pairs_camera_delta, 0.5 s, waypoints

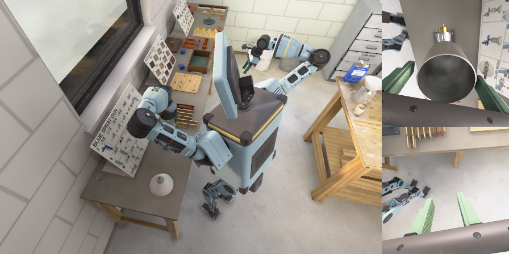R 354 -381 1372, -34 55 76, 5 -80 60, 40. L -139 -63 1253, -1 59 81, -86 -42 30, 104. Base. Camera 2079, 1 -61 -79

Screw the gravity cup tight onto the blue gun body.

R: position x=+0 y=+0 z=+0 | L: position x=+0 y=+1 z=+0 rotation rx=+0.1 ry=+0.2 rz=+0.3 grip=-51 | base forward=+0 left=+0 turn_left=+0.0
